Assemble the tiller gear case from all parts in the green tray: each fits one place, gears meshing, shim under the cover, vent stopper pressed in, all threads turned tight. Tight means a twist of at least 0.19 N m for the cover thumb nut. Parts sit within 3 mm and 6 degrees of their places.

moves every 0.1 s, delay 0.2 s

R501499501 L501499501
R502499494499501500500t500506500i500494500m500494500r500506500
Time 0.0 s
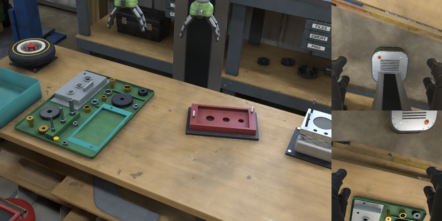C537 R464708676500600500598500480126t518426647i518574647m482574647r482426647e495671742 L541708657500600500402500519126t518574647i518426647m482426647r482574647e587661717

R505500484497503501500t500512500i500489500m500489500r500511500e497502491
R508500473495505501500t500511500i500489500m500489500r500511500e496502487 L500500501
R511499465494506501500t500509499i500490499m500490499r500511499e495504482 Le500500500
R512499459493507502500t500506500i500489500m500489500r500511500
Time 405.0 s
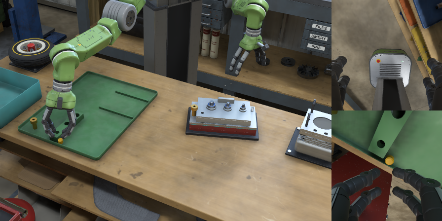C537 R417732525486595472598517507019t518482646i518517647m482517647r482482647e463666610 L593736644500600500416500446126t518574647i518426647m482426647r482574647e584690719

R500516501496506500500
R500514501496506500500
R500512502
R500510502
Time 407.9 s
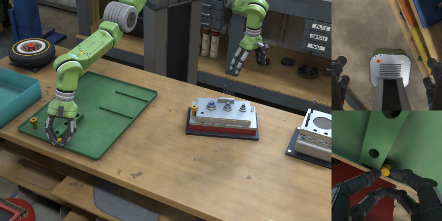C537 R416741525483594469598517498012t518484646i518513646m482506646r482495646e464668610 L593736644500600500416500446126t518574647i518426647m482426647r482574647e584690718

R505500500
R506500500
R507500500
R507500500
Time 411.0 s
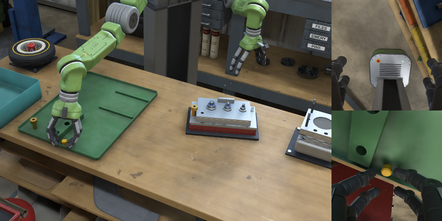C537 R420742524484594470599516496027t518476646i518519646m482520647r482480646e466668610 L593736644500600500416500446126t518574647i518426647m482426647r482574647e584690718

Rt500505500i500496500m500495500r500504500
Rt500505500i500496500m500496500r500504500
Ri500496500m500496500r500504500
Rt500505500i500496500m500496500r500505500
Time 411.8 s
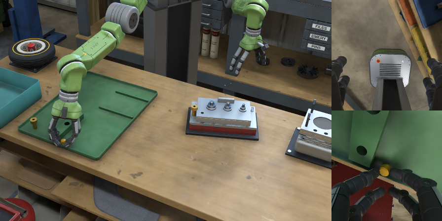C537 R420741524484594470599516496015t518482647i518513647m482509646r482490647e466668610 L593736644500600500416500446126t518574647i518426647m482426647r482574647e584690718

Rt500504499i500496499m500498499r500502499
Rt500508498i500491497m500493496r500507496
Rt500510497i500488495m500490494r500510494
hold
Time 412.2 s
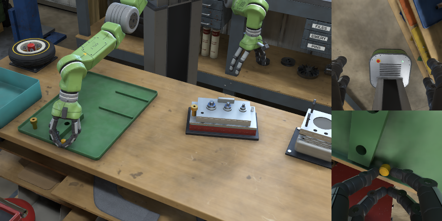C537 R420741524484594470599516496016t519481647i518513646m482507647r482493647e466668610 L593736644500600500416500446126t518574647i518426647m482426647r482574647e584690718

Rm500491496
Ri500490496
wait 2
R501501502
R501499502
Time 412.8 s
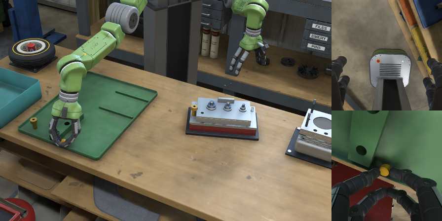C537 R420741524484594470599516496013t518483646i518511646m482506645r482494645e466668610 L593736644500600500416500446126t518574647i518426647m482426647r482574647e584690718

R502499502
R505499502
R508499502i500491497m500492497r500508497
R510499503i500490496m500491496r500509496
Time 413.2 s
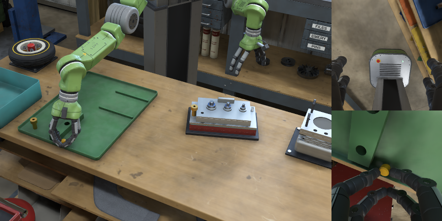C537 R420741524484594470599515496012t519483646i518511646m482506645r482494645e466669610 L592736644500600500416500446126t518574647i518426647m482426647r482574647e584690718

R510499503
R510500502
R509500502t500507498i500491497m500492497r500508497
R508500502t500508497i500490496m500491496r500509496
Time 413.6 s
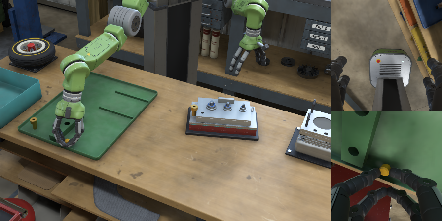C537 R423741524484594470599515496012t519483646i518511646m482506645r482494646e468672612 L593736644500600500416500446126t518574647i518426647m482426647r482574647e584690719

hold
Rt500506498i500492497m500493497r500507497
Rt500502499i500497499m500498499r500502499
Rt500499500i500501500m500501500r500499500
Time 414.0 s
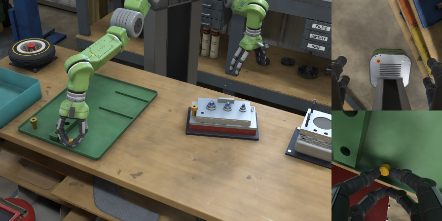C537 R426741524484594470599515496012t518483646i518511646m482506646r482494646e470674612 L592736644500600500416500446126t518574647i518426647m482426647r482574647e584690719

Rt500499500m500501500r500499500
Rt500498500i500502500m500502500r500498500
Rt500498500i500503500m500502500r500498500
Rt500495500i500507500m500507500r500493500
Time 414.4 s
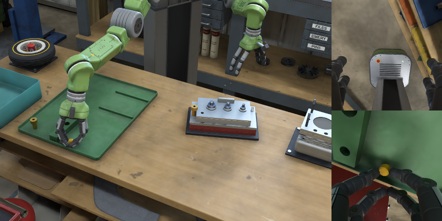C537 R426741524484594470599515496015t518481646i518512646m482507646r482493646e470674612 L593736644500600500416500446126t518574647i518426647m482426647r482574647e584690719

Rm500511500r500489500
Rt500496500
Rt500499500m500507501r500494501
Rt500502500r500497501
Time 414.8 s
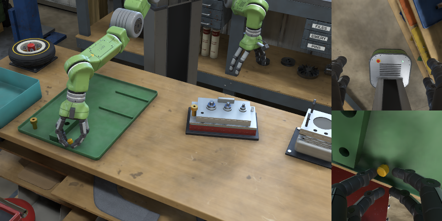C537 R426742524485594470599515496025t518476646i518517646m482513646r482487646e470674612 L592736644500600500416500446126t518574647i518426647m482426647r482574647e584690719

Rt500504500
Rt500504500
Rt500503500
Rt500503500
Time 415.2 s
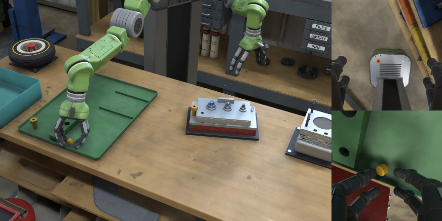C537 R426742524485594470599515496027t518477647i518519646m482519647r482481647e470674612 L593736644500600500416500446126t518574647i518426647m482426647r482574647e584690719

hold
hold
hold
R501499502
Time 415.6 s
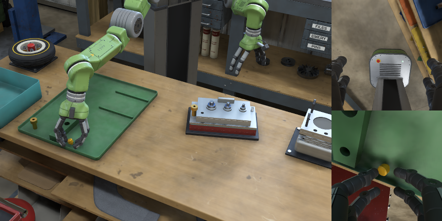C537 R426742524484594470599515496024t518480647i518519646m482520647r482480647e470674612 L592736644500600500416500446126t518574647i518426647m482426647r482574647e584690719

R502499502
hold
R503499501
hold
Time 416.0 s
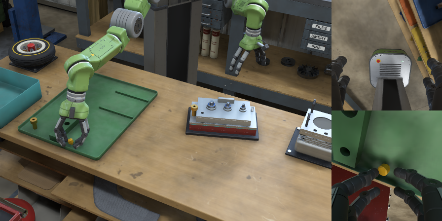C537 R426742524484594470599515496023t518480647i518519646m482520647r482480647e470674613 L592736644500600500416500446126t518574647i518426647m482426647r482574647e584690719

hold
R501500502
hold
hold
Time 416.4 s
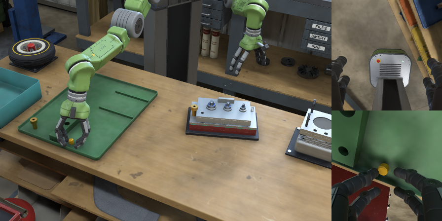C537 R427741524484594470599515496023t518480647i518519646m482520647r482480647e470675613 L593736644500600500416500446126t518574647i518426647m482426647r482574647e584690719

hold
R502500501
hold
R503500501
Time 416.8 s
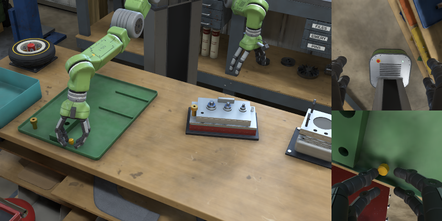C537 R427741524484594470599515496024t518480647i518519646m482520647r482480647e470675613 L592736644500600500416500446126t518574647i518426647m482426647r482574647e584690719

hold
R502501501
Rt501502500
hold
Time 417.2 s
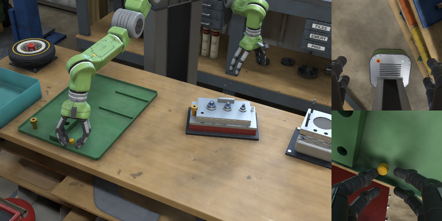C537 R427741524484594470599515496024t518480647i518519646m482520647r482480647e470675613 L593736644500600500416500446126t518574647i518426647m482426647r482574647e584690719

hold
Ri500501500
Rt500502499
hold
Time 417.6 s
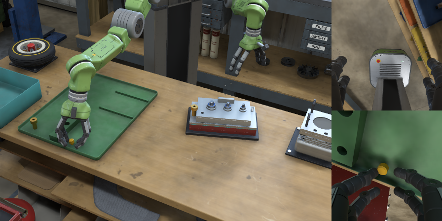C537 R427741524484594470599515496024t519479647i518519646m482520647r482480647e470675613 L592736644500600500416500446126t518574647i518426647m482426647r482574647e584690719

hold
hold
R501499502t500502500
R501497502
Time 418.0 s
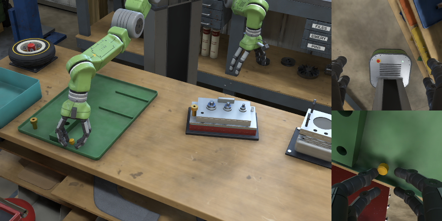C537 R427741524484594470599515496025t519480646i518520646m482520647r482480647e470675613 L593736644500600500416500446126t518574647i518426647m482426647r482574647e584690719

R501495501
R500493501499501500500t500502500
R499492501498506498500
R497492502497512497500t500499500
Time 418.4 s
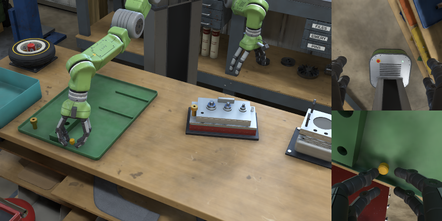C537 R428741524484594470599515496024t519481646i518520646m482520647r482480647e470675613 L593736644500600500416500446126t518574647i518426647m482426647r482574647e584690719

R495492503497515497500
R495493503497516497500
R496494503497516496500t500499500
R497495503496516496500
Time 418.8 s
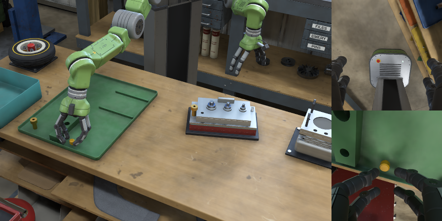C537 R427738524483594469598512482023t519481646i518520646m482520647r482480647e471676614 L593736644500600500416500446126t518574647i518426647m482426647r482574647e584690719

R497495502496516496500
R497496503497516497500
R497497503497515497500
R499498503497514497500
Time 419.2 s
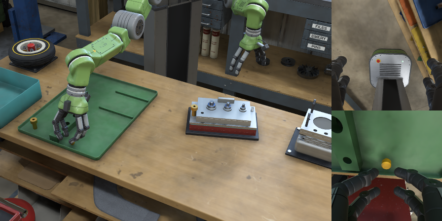C537 R425737525481593468591505459024t519480646i518520646m482520647r482480647e471677614 L593736644500600500416500446126t518574647i518426647m482426647r482574647e584690719

R499498502498509498500
hold
hold
R500499501500500500500
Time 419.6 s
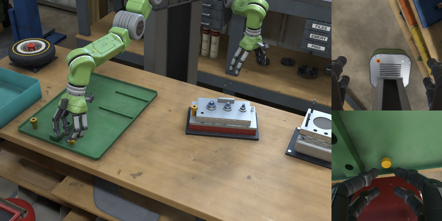C537 R424736525479593469582500443024t519480646i518520646m482520647r482480647e471678615 L593736644500600500416500446126t518574647i518426647m482426647r482574647e584690719

hold
hold
R501504502
R501509502
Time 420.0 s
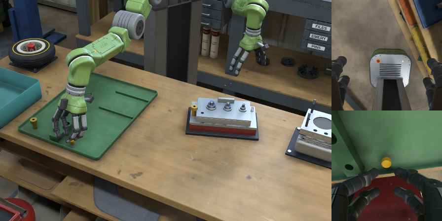C537 R424736525479593469582500442024t519480646i518520646m482520647r482480647e471677615 L592736644500600500416500446126t518574647i518426647m482426647r482574647e584690719

R501511502
R500509501
R500508502
R500504502
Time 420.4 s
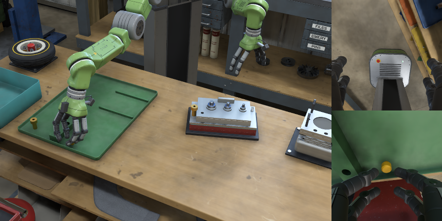C537 R424740525478593469582500442024t519480646i518520646m482520647r482480647e471677615 L592736644500600500416500446126t518574647i518426647m482426647r482574647e584690719

R500501501
R501500501500500500500
hold
Rt500502500i500498500m500497500r500503500
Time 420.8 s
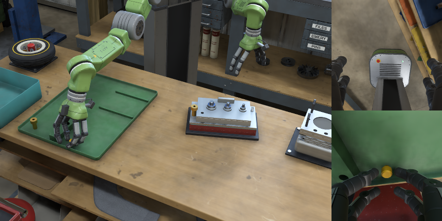C537 R424742525479593469582500442024t519480646i518520646m482520647r482480647e471677615 L592736644500600500416500446126t518574647i518426647m482426647r482574647e584690719

R500498502t500505500i500496500m500495500r500506500
Rm500495500
Rt500505500i500496500m500495500r500506500
Rt500505500i500496500m500495500r500506500
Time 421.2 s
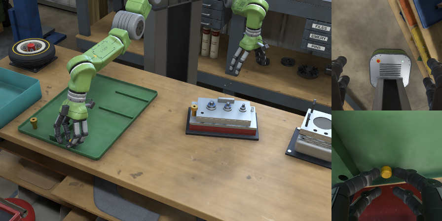C537 R424742525479593469582500442021t519482646i518519646m482518647r482483647e471677614 L593736644500600500416500446126t518574647i518426647m482426647r482574647e584690719

Rt500499500i500501500m500495500r500506500
Rt500499500m500495500r500506500
Rm500495500r500506500
Rm500495500
